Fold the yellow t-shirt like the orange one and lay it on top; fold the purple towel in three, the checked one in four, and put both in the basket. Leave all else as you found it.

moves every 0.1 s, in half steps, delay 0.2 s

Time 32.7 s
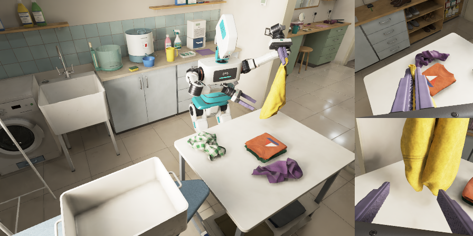C535 R638705585585538463460500408096e524658564 L661617561504558418400500495005e701626655

R536546481
R536532483
R537522485
R537516485
R536514483
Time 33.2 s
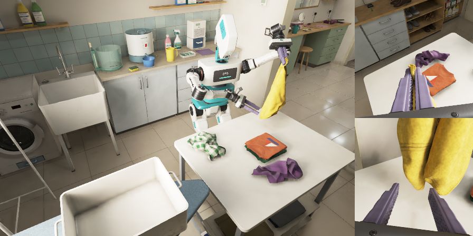C535 R647716580585538463460500408060e531666564 L661617561504558418400500495005e701626655

R536514483
R537516485
R537514485
R533512486
R519508492
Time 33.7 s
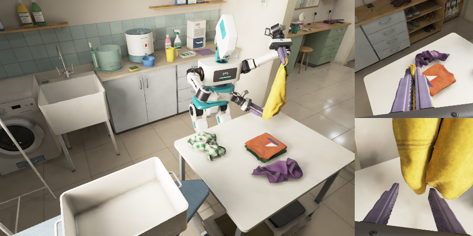C535 R657721575585538463460500408060e538669565 L661617561504558418400500495005e701626655

hold
hold
R500500500
hold
hold
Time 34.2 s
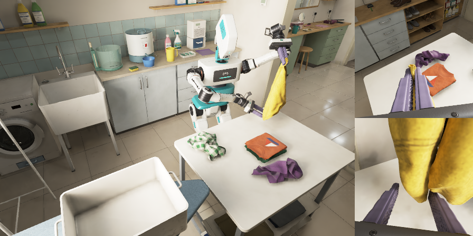C535 R662722573585538463460500408060e542671566 L661617561504558418400500495005e701626655

hold
hold
hold
hold
R500500500500500500460
R500500500500500500460
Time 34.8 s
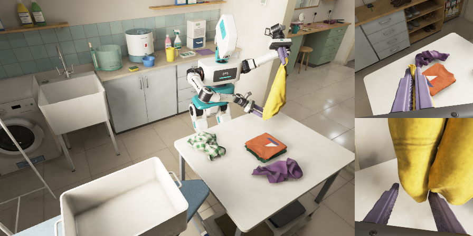C535 R662722573585538463460500408060e542671566 L661617561504558418400500495005e701626655

R500500500500500500460
hold
R500500500500500500460
R500500500500500500463
hold
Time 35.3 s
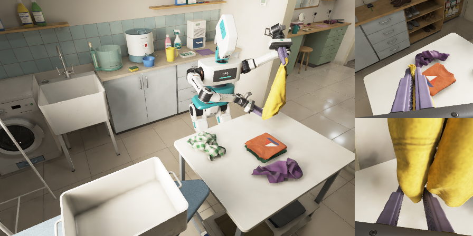C535 R662722573585538463460500408026e542671566 L661617561504558418400500495005e701626655

hold
hold
hold
hold
hold
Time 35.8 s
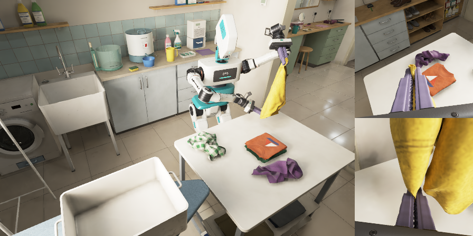C535 R662722573585538463460500408002e542671566 L661617561504558418400500495005e701626655

hold
hold
hold
hold
hold
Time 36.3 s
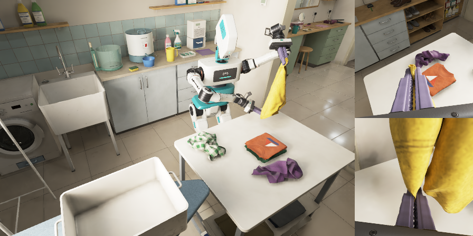C535 R662722573585538463460500408002e542671566 L661617561504558418400500495005e701626655

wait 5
R484490493502494496500 L511496507501494507500
R470480486501486492500 L524492514502486514500
R463474481502482490500 L527490517503482519500
R463474484502482490500 L527492517503482519500
R464472485501484492500 L527496517500482518500
R464472485499484493500 L527496517500482518500
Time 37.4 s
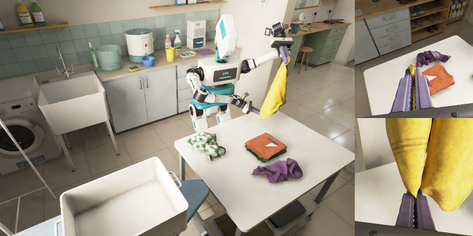C535 R657719571589534470467503406002e531670564 L665616563506559419401491486005e701626657

R466470484498484494500 L527496517503482519500
R465470483496484493500 L527498517503482519500
R465468483495484494500 L524500516503482519500
R466468484493484498500 L524502516501482520500
R469466484493486498500 L523504515501482520500
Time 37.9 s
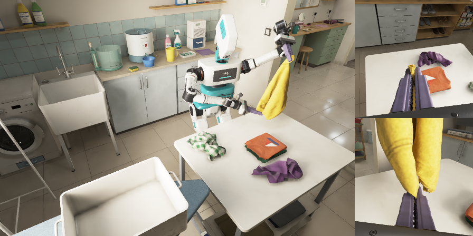C535 R647711566595528483482503402002e512669565 L672615567509561421408475470005e702627660

R469466484493486498500 L523504515503482519500
R467466483490484501500 L521504516503482519500
R467466483487484503500 L520504515501480517500
R469466484487486503500 L520506515501480517500
R469466484487486503500 L520506515503482519500
